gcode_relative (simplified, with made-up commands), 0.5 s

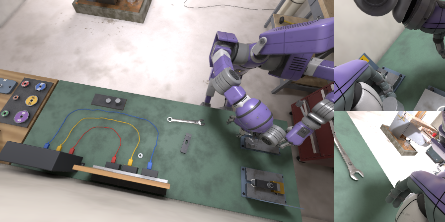R 496 -59 98, 1 0 -100, -82 -58 0, 65, tips 15 7 124, 23 87 126, 6 87 126, -10 40 66. L 532 140 160, 1 0 -100, -88 47 -1, 23, tips 15 -28 124, 23 -66 125, 6 -66 125, -10 -43 56. Base. Camera 809 -403 878, -40 -4 -91, -18 98 4

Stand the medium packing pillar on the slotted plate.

T1 G91 G1 X23.6 Y-73.5 Z-15.9 A0.0 B0.2 C-42.8 S65.1
T2 G91 G1 X-31.2 Y-50.1 Z-73.1 A0.1 B0.3 C-1.5 S8.3
